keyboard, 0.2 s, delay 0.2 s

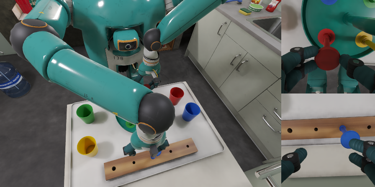R 34 448 118, 0 100 0, 96 0 28, 60, tips 0 -39 146, 12 37 146, -12 38 147. L 49 488 408, -2 100 -1, -96 -3 -29, 29, tips 0 24 145, 12 -22 146, -12 -22 146. Base. Camera 628, 3 80 60, 100 -4 0

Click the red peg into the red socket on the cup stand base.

R> x1 L> r2 thumb 0 21 7 index 0 -14 4 middle 0 -16 5
